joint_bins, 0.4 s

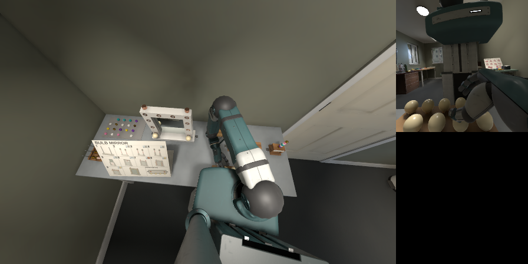R joints -27 81 94 82 -131, 235 51 102, -41 -72 -55, -90 21 39, 45, tips 15 17 124, 21 77 125, 4 77 125. Torso joints 796. Base. Head 12 62. Camera 3 187 949, 46 10 -88, 22 -98 0

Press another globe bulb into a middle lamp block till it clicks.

128 139 118 128 128 120 128 128 128 128 128 128 128 128 128 128 128 128 128 128 128
